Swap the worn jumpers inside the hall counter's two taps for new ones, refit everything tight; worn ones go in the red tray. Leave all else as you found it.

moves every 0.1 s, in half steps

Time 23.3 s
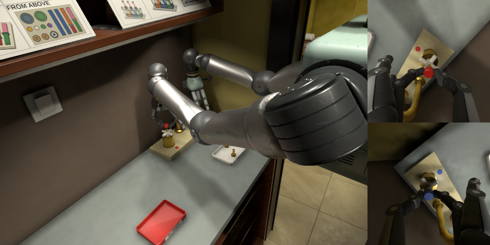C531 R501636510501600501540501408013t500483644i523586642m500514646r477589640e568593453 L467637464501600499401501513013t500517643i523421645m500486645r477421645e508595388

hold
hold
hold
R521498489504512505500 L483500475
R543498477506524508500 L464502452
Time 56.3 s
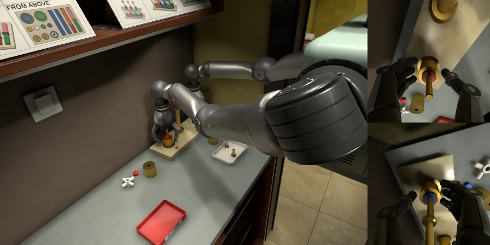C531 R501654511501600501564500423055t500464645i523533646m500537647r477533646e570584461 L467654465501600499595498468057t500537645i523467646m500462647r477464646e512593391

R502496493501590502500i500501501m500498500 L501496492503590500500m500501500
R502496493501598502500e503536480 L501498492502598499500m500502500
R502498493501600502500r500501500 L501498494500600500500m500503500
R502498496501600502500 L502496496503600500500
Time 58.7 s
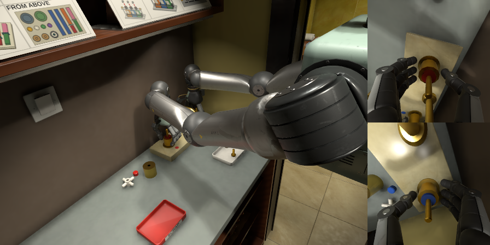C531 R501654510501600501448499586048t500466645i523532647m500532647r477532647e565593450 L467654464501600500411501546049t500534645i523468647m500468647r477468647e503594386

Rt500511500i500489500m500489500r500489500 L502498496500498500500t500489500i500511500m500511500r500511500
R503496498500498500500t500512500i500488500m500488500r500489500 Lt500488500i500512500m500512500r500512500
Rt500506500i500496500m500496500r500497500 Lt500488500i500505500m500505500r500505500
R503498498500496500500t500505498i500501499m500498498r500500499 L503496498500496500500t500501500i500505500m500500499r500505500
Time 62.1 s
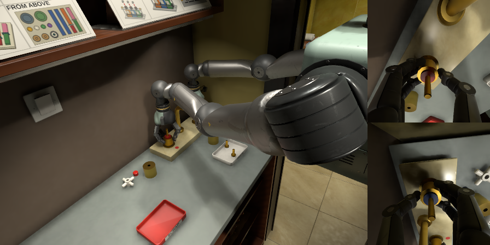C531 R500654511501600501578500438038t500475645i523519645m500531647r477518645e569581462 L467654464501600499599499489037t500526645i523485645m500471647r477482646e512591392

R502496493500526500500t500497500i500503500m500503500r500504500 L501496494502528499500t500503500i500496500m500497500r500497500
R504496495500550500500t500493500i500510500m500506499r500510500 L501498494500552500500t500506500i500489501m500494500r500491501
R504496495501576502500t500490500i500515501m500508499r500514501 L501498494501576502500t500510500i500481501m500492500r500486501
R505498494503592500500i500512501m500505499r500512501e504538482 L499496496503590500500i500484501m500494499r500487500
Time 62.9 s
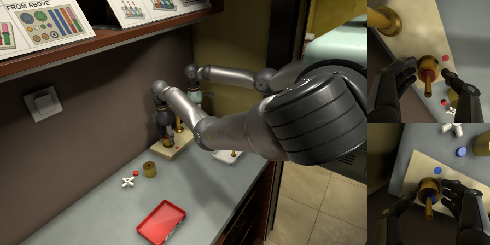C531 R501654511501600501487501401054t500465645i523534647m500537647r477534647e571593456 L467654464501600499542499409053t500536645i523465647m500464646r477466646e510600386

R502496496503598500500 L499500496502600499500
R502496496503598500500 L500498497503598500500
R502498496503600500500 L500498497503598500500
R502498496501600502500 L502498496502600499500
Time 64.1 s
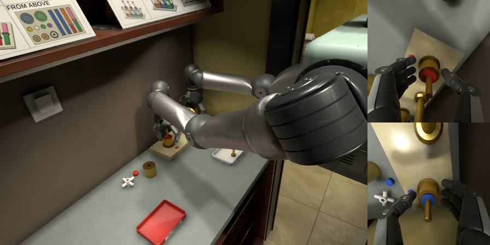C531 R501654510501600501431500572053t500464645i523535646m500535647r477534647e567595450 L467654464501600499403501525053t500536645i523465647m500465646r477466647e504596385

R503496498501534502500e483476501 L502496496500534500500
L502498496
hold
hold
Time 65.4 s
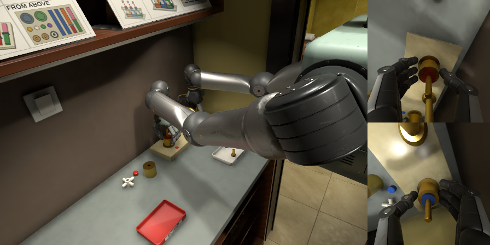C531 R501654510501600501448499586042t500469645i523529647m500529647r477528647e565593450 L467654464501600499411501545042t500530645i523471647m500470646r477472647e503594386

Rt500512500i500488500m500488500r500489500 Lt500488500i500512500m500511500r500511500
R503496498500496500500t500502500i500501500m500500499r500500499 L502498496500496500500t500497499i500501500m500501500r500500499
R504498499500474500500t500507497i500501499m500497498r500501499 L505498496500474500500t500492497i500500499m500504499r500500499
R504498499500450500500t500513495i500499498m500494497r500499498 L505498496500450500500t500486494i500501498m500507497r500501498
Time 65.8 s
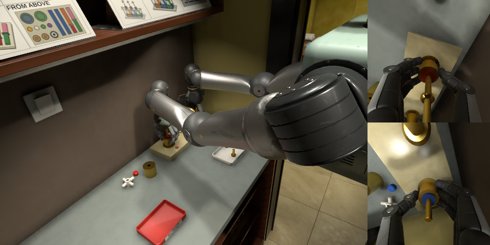C531 R501654510501600501441500581036t500472645i523523646m500526647r477522646e566594450 L467654464501600499407501538037t500527646i523478647m500473647r477478646e503595385

R504498499499426498500t500514495r500497499 L503498498500426500500t500485495i500504498m500508498r500504499
R503496500500408500500t500515495i500495499m500491498r500494499 L505498496500408500500t500484495i500506498m500510497r500506499
R503494500500400500500 L505496496498400501500m500511497
R503494500500400500500 L505496496498400501500m500512498
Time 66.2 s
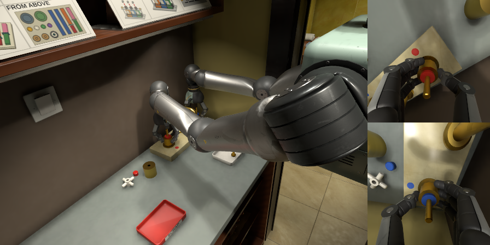C531 R501654510502600501404501530034t500474644i523519645m500526646r477518645e569598450 L467654464501600500403501474034t500524644i523483644m500472647r477482645e506599384

R501496502498400501500t500515496i500498500m500489498 L506496498498400501500i500501500m500513497
R500496503497398500500 L506496498498400501500
R498494501499398498500 L506496498498400501500m500514497
R498496501500398500500 L504498499498398501500
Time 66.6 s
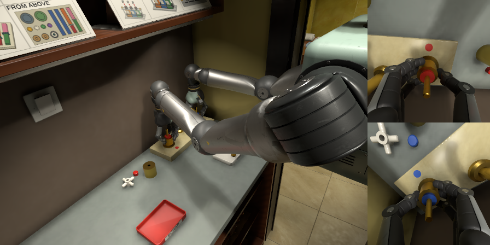C531 R501654510502600501410502456034t500475645i523517645m500526646r477517645e571598452 L467654463502600499447500415034t500524645i523484645m500472647r477482645e509601384

R498496501498400501500 L504498499498400501500
R497496500498400501500 L503496498498400501500
R496496498500398500500 L502496499498398501500
R496496498500398500500 L502498499498398501500
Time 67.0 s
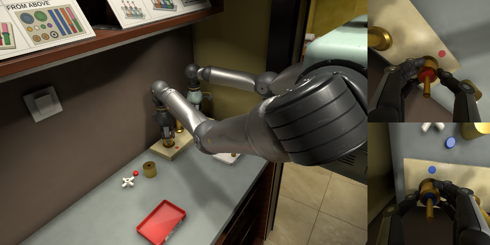C531 R502654511501600501465502406034t500476645i523517645m500527647r477518645e571594455 L467654464502600500520499402034t500524645i523484645m500472647r477482645e510601385

R498496497499398498500 L502498499498402501500t500488497
R496496495499398498500t500512496m500486497r500497499 L500496497498400501500t500487496i500502500r500503499e504468525
R496496495499400498500 L500496497497402500500t500486495m500515496
R498496494498402501500e493458518 L500498497497404500500t500490497i500499500m500512497r500501500
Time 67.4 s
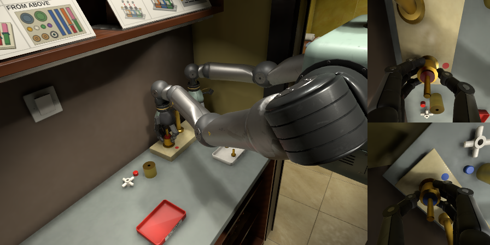C531 R501654511502600501539500408034t500476645i523517645m500527647r477518645e570585461 L467654464501600500582499443034t500524645i523484645m500472647r477483645e511596389

R501496494498416501500 L501498494498418501500
R501496494500436500500 L501496494498438501500
R501496494500462500500 L501498494499464498500
Lt500489496i500501500m500513497r500502499
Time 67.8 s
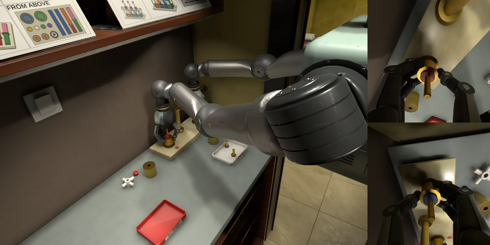C531 R501654511501600501577499437034t500476645i523517645m500528647r477518645e569580463 L467654464501600499599499487035t500524645i523483645m500472647r477482645e512592392

Lt500490497m500512497r500501499
Lt500489496m500513497
Rt500509497m500489498r500497499 Lt500491497m500510498r500501500
Rt500503499m500496499r500499500 L500498493500500500500t500497499m500503499r500501500
Rt500499500m500501500r500501500 Lt500501500i500499500m500499500r500500501
Ri500501500 Lr500499500
R502496493502498499500t500499500i500502500r500501500 Lt500501500i500498500m500499500
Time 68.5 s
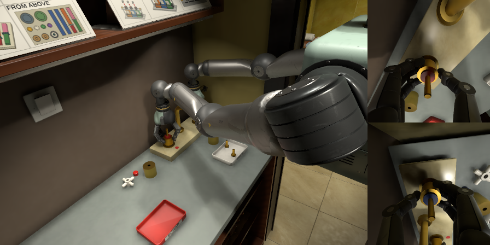C531 R501653511501600501578500437037t500475645i523517645m500530647r477519645e569580463 L467654464501600499599499488038t500526645i523483645m500471647r477482645e512592392

Rt500499500i500502500m500501500r500501500 Li500498500m500499500r500498500
R504496495501504502500t500497500i500504500m500503500r500503500 L501496494500504500500t500503500i500496500m500497500r500496500
R504496495501526502500t500493500i500510501m500506500r500509501 L501496494500526500500t500507500i500488501m500494500r500490501
R505498494500552500500t500490500i500514501m500509499r500513500 L501496494500552500500t500511500i500485502m500491500r500487501
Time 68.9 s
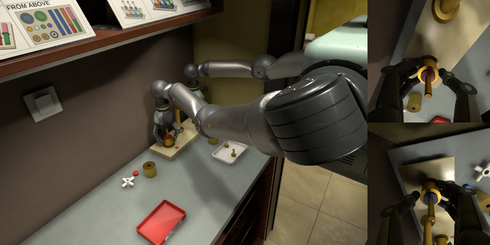C531 R501653511501600501569500427045t500471645i523524645m500534647r477525646e569581462 L467654464501600499597498474046t500530645i523476645m500467647r477476646e512592391

R502498493501574502500i500512501m500505499r500511500 L501498494502574499500t500508500m500494500r500488501
R502498493501592502500i500508501r500507500e504536482 L501498494503590500500i500493501m500497500
R504496492501598502500m500498500 L501498494503598500500t500501500m500501500
R504496492501598502500 L499496496502598499500
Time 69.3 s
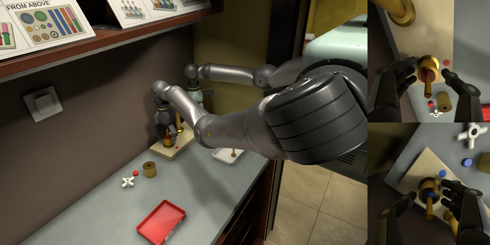C531 R501653511501600501506501400054t500465645i523534646m500537646r477533646e570589459 L467654464501600499558499418055t500536645i523467647m500463647r477466646e511598387

R504498495503598500500m500498500 L499496496502598499500i500499500m500503500r500499500
R503498498503598500500 L502498496502598499500
R502498496501600502500m500499500 L502500496502600499500
R502498496501598502500 L500498497503598500500
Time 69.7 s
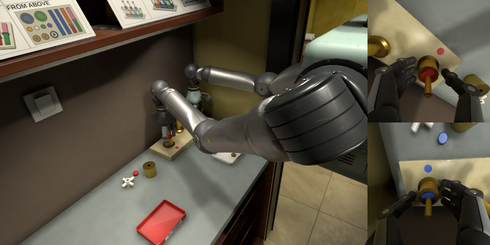C531 R501653511501600501443501418053t500464645i523534646m500535646r477534646e571595454 L467654464501600499495499400053t500536645i523466647m500465647r477466646e510601385

R502498496503598500500 L500498497503598500500
R502498496503596500500 L502498496502596499500
R502496496501598502500 L502498496500598500500
R503496498501598502500 L500498497500598500500
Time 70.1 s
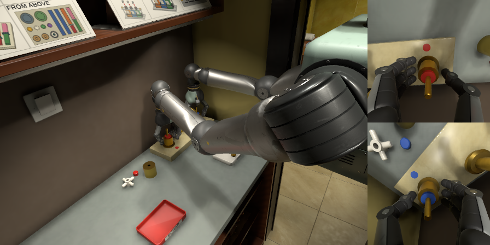C531 R501653510501600501401501489053t500464645i523534646m500535646r477534646e570598452 L467654464501600499422500438053t500536645i523466647m500465647r477466646e509601384

R502498496501600502500 L500496497502600499500
R500498497503598500500 L500496497502598499500
R500498497503598500500 L502498496502598499500
R503498498501596502500 L503498498502596499500
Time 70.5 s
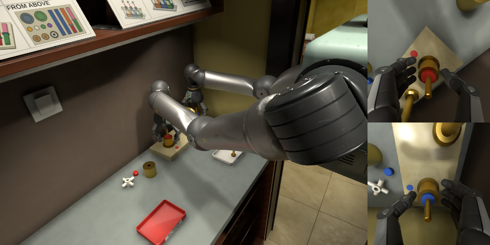C531 R501654510501600501420500560053t500464645i523534646m500535646r477534646e569597450 L467654464501600500400501508053t500536645i523466647m500465647r477466646e506597385

R503496498500582500500 L503496498502582499500e480472507
R503496498502562499500 L502496496500562500500
R502496496502534499500 L502498496500534500500
hold
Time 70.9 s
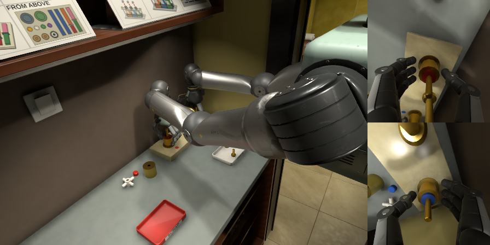C531 R501653510502600501449500586053t500464645i523534646m500535646r477534646e566594450 L467654464501600500411501546053t500536645i523466647m500465647r477466646e503594386

R505498496
hold
hold
Rt500501500i500498500m500499500r500499500 Lt500498500i500502500m500502500r500502500
Rt500505500i500495500m500495500r500495500 Lt500495500i500505500m500505500r500505500
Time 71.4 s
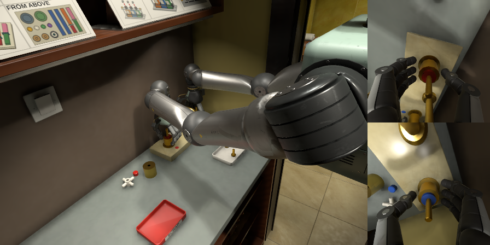C531 R501653510502600501448500586052t500465645i523533646m500534646r477533646e566594450 L467654464501600500411501545051t500535645i523467647m500466647r477467646e503594386

R503496498501498502500t500508500i500492500m500492500r500492500 Lt500491500i500509500m500509500r500508500
Rt500511500i500490500m500489500r500490500 Lt500489500i500511500m500511500r500510500
R503498498500500500500t500512500i500489500m500488500r500489500 Lt500488500i500512500m500512500r500511500
R502496496500496500500t500501500i500497500m500496500r500497501 L502498496500496500500t500498499i500500499m500500499r500499500
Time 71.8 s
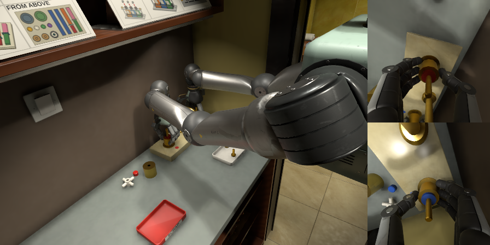C531 R501653510501600501448500585038t500471646i523522647m500527647r477522646e567595450 L467654464501600500411501545037t500528646i523479647m500474648r477478647e503594386

R503498498500476500500t500505498m500498499r500501500 L502498496500474500500t500494497i500499499m500502498r500499499
R502498499500450500500t500511496i500500499m500495498r500500499 L504498495500450500500t500488496i500501499m500506498r500501499
R503498498499426498500t500515495i500496498m500493498r500497498 L505498496500426500500t500485495i500504499m500508498r500505499
R504496499499408498500 L505496496498408501500
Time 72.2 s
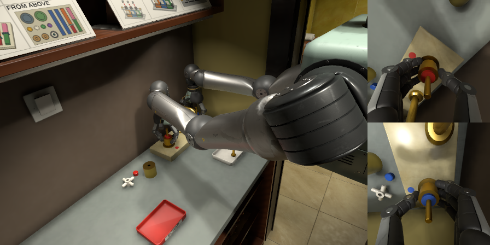C531 R501654510502600501417501555035t500473644i523521645m500526646r477521645e568597450 L467654464502600500400502502036t500526645i523479645m500473647r477478646e505597385

R504494502498402501500t500515496i500495499m500492498r500495499 L505496496498402501500t500485496i500505499m500511498r500505499
R502494503498400501500 L505496496498400501500
R501494502500400500500t500515496m500491498 L506496498498400501500m500513497r500504499
R500494503500398500500 L506496498498398501500
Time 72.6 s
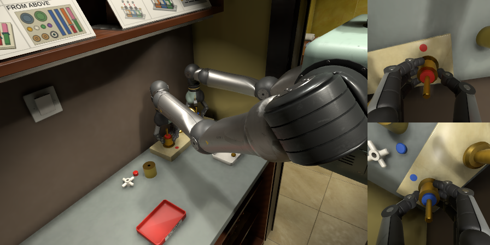C531 R501654510502600502402502483034t500474644i523517645m500526646r477518645e571598451 L467654463501600499426501433035t500525645i523483645m500472647r477480645e508600384

R498496501497400500500m500490498 L504496499498400501500m500514497
R498496501497400500500e494478515 L504496499498402501500r500503499
R497494500500398500500 L504496499498400501500
R497496500500400500500 L503496498498402501500
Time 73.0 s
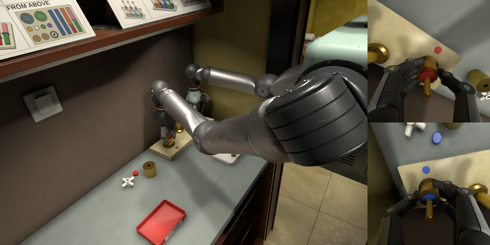C531 R502653511501600502440502420034t500475644i523517645m500527647r477518645e571597453 L467654464502600499491499400035t500525645i523483645m500472647r477480645e509601384

R497496500500400500500 L502496499498400501500
R498496497499398498500t500514496i500498500m500487497r500497500 L502496499498398501500
R498496497497398500500 L502496499498400501500t500485495i500502499m500515496r500504499e505474519
R496496495497400500500 L500496497498402501500
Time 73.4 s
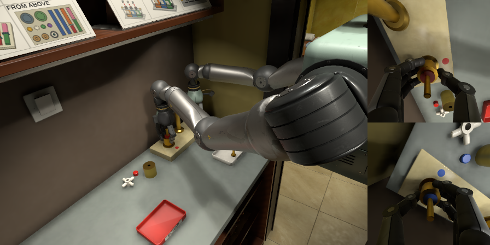C531 R501653511501600501512501401034t500476644i523516645m500528647r477518645e571590458 L467654464501600500563499423035t500525645i523484644m500472647r477480645e510599386

R498496494500400500500 L500496497498404501500
R500496493500402500500m500485497r500496499 L500496497497406500500
R501496494499414498500 L501496494497416500500
R501496494499438498500 L501496494500438500500
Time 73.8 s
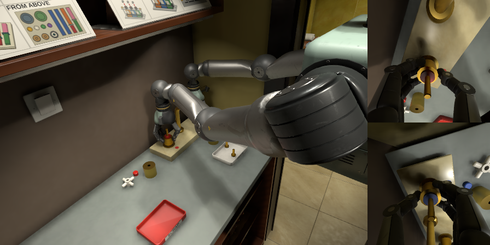C531 R501653511502600501571500430034t500477644i523516645m500528647r477518645e569581462 L467654464501600499598499478035t500525645i523485644m500472647r477481645e511594390

R502496493500466500500 L501496494500466500500
hold
Rt500510497i500499500r500497499
Rt500507498i500501500m500486497r500498499
hold
Rt500508498
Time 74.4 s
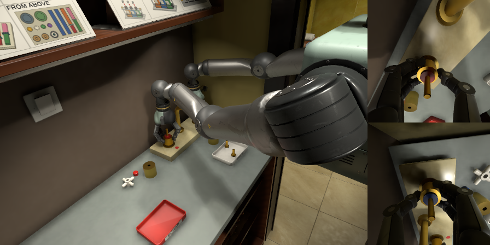C531 R501653511501600501578500437034t500477645i523517645m500528647r477518645e569579463 L467654464501600499599499487035t500525645i523485644m500472647r477481645e512593391

Rt500504499m500493499r500499500 Lt500493498m500508499r500502500
R502496493500498500500t500501500i500499500m500500501r500500501 L500496493500498500500t500501500m500501500r500501500
Rt500499500i500500501m500501500r500501500 Li500499500m500499500r500499500
Ri500501500
Rt500499500m500500499r500501500 Lt500500499i500498500m500499500r500498500
Rt500499500i500502500m500501500r500502500 L501498494t500501500i500498500m500499500r500498500
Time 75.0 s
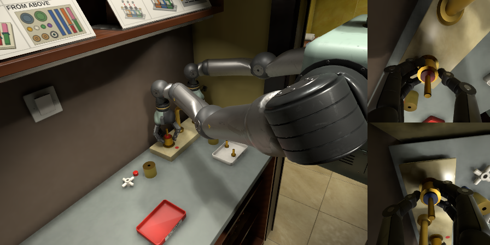C531 R500653511501600501578500437038t500475645i523518645m500530648r477520646e569579463 L467654464501600499599499488039t500527645i523484644m500470647r477479645e512593391

R504496495501514502500t500495500i500506500m500505500r500506500 L501498494500514500500t500505500i500494501m500495500r500494500
R504496495501538502500t500491500i500512501m500507500r500511501e504518495 L501498494502538499500t500509500i500486502m500492500r500489501
R505498494500564500500t500490500i500514501m500507499r500512501 L501498494502564499500i500485502r500489501
R502498493501584502500i500511501m500504499r500509501 L502498496500584500500m500497500r500492501
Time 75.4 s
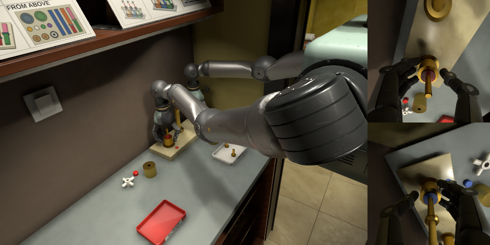C531 R501653511501600501558500418050t500468645i523528646m500536647r477529646e570583462 L467654464501600499592499461052t500534645i523472646m500464647r477470646e511595389

R504496495503594500500m500501499 L502496496500594500500i500494501
R505496494501600502500m500498500r500503500 L501496494502600499500t500501500i500497501m500502500r500498500
R502496493501600502500e501534479 L499498496503600498500
R502498493501600502500i500501500m500498500 L500498497502600499500i500499500r500499500
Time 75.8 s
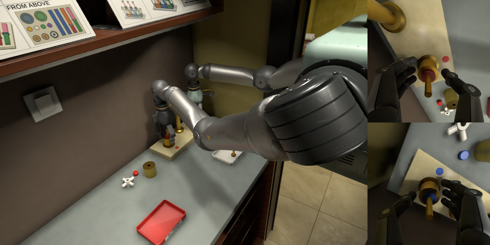C531 R501653511501600501497501400055t500464645i523534646m500536647r477534647e571592457 L467653464501600499550498413054t500536645i523467647m500464647r477466647e510600386

R502498496503598500500 L501498494503596500500
R502498496503596500500m500499500 L501498494503596500500
R502496496503598500500 L500498497502600499500
R503496498501598502500 L500498497502598499500
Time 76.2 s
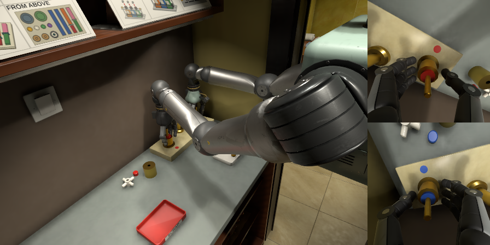C531 R501653510501600501422502437053t500464645i523534646m500535647r477535647e571597453 L467654464501600499467500406053t500536645i523466647m500465647r477466647e509601384

R503498498501598502500 L502498496502598499500
R500498497503600500500 L502498496500600500500
R500498497503600500500 L502498499500600500500
R502498496501596502500 L500498497502596499500
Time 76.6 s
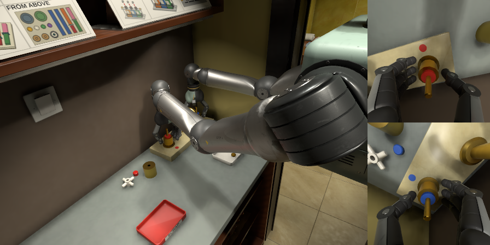C531 R501653510501600501400501508053t500464645i523534646m500535647r477535647e570598451 L467654464501600499411500454053t500536645i523466647m500465647r477466647e507599384

R502498496501596502500 L502496496502598499500e485478507
R503498498503600500500 L502496496502600499500
R503496498503590500500 L502498499502588499500
R503496498500574500500 L502498496502572499500
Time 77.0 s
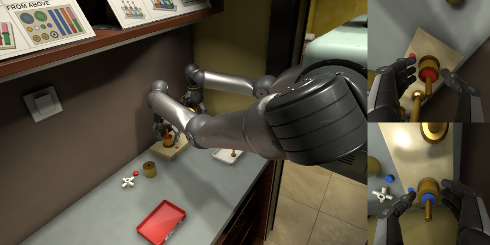C531 R501653510501600502431500573053t500464645i523534646m500535647r477535647e568596450 L467654464501600500403501525053t500536645i523466647m500465647r477466647e504595385

R503498498500548500500 L502496496500548500500
L502498496500522500500
R502496496
R502496496500500500500
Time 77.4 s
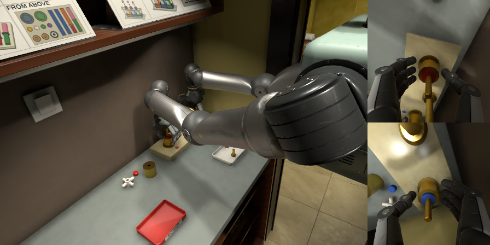C531 R501653510501600501448500586053t500464645i523534646m500535647r477535647e567595450 L467654464501600500411501546053t500536645i523466647m500465647r477466647e503593386

hold
hold
Rt500504500i500497500m500496500r500496500 Lt500497500i500504500m500504500r500503500
Rt500507500i500493500m500493500r500493500 L503498498500498500500t500493500i500507500m500508500r500507500
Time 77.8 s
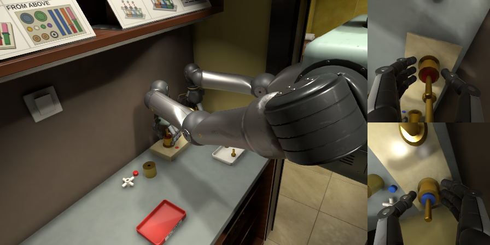C531 R501653510501600501448500586050t500465645i523533647m500533647r477533647e567595450 L467654464501600499411502546050t500535645i523468647m500467647r477467647e503593386

Rt500510500i500490500m500490500r500490500 Lt500490500i500510500m500510499r500510500
R503498498500498500500t500512500i500489500m500489500r500489500 L502496496t500488500i500511500m500511499r500512500
Rt500512500i500488500m500488500r500488500 Lt500488500i500511500m500512500r500511500
R503496498500496500500t500504498i500501499m500498499r500500499 L502498496500496500500t500498499i500500499m500502499r500500499
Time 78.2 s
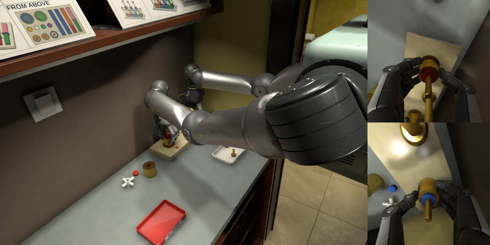C531 R501653510501600501447500585037t500472646i523520647m500527648r477520647e567594450 L467653464501600500411501545035t500527646i523480647m500474648r477480647e503593386

R503498498500476500500t500509497i500501499m500496498r500500499 L502498496500476500500t500493497i500500499m500504498r500500499
R504498499500450500500t500514494i500500498m500492496r500499498 L504498495500450500500t500487495i500502498m500508497r500501498
R504496499500424500500i500497499 L505498496500424500500r500504499
R503496500500408500500t500516495i500495499m500489498r500495499 L505496496498408501500t500485496i500505499m500511498r500505499
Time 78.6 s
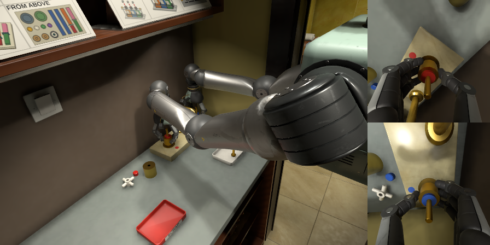C531 R501653510502600501417501555036t500473644i523521645m500527646r477520645e568597450 L467654464502600500400502503034t500525644i523481645m500474647r477481645e505596385

R504496502500400500500 L505496496498400501500t500486496
R502494503500400500500 L505496496498400501500i500503500m500512497r500503500
R501494502500400500500 L505496496498400501500m500514497
R500496503497398500500m500488497 L503498498498398501500t500486496i500502500r500503500
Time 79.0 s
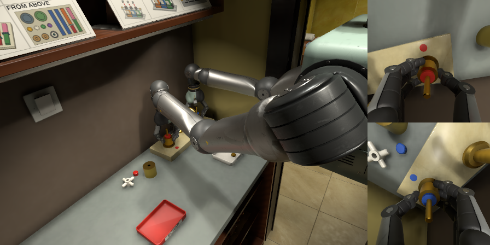C531 R501653510502600502401502483036t500473645i523518645m500527647r477518645e571599451 L467654464502600499425501433034t500524644i523484645m500473647r477482645e508600384

R500496503497396500500 L503496498498398501500r500504499
R498496501500398500500e497478515 L503496498498400501500m500515496
R498494501500400500500 L503498498498400501500
R497494500499400498500 L503498498498400501500
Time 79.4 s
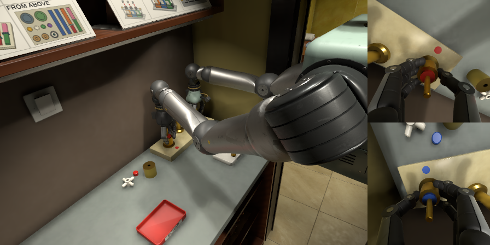C531 R502653511501600501440502420036t500474645i523518645m500528647r477518645e571596454 L467654464502600500492500400033t500524645i523484645m500473647r477483645e509601384

R497496500499398498500 L502498499498400501500
R496494498498400501500e493462523 L502498499498402501500
R496494498498398501500 L500496497498400501500
R496496495500400500500 L500496497497402500500e503470523
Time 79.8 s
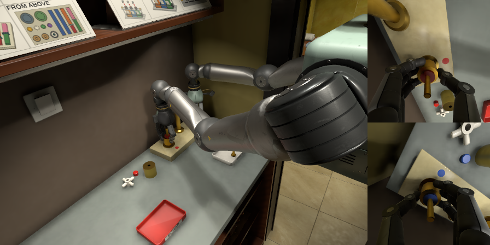C531 R501653511501600501512501401036t500475644i523518645m500529647r477519645e571590458 L467653464501600500563499423033t500524645i523485645m500473647r477483645e510600386

R498494494499400498500t500513496m500485497 L500498497497402500500
R498494494499402498500t500513496i500499500m500484496r500496499 L501498494498404501500
R498494494500416500500 L501496494498420501500
R500494493500436500500 L501498494497438500500
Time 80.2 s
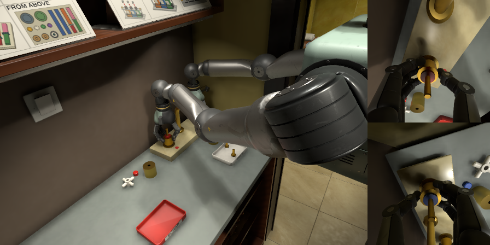C531 R501653511501600501571500429036t500476644i523517644m500529647r477519645e569580463 L467653464501600499598499478033t500524645i523485645m500473647r477483645e511595390

R501494492500464500500 L501498494499466498500
L501496492500490500500
hold
hold
Rt500510497m500487497r500497499 Lt500489497m500512498r500502500
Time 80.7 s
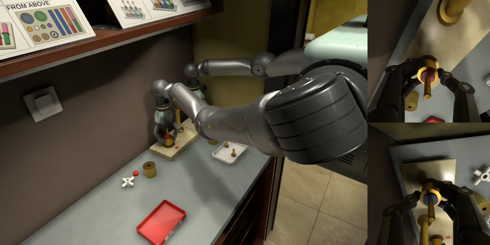C531 R501653511501600501578500437036t500476644i523517644m500529647r477519645e569579463 L467653464501600499599499488033t500524645i523485645m500473647r477483645e512593391

R502496493500498500500t500503499m500496499r500499500 Lt500496499m500504499r500501500
Rt500499500m500501500r500501500 L501498492500500497500t500501500i500499500m500499500r500499500
Ri500501500
R502496493501500502500t500499500i500502500r500501500 L501498494500500500500t500501500i500499500r500499500
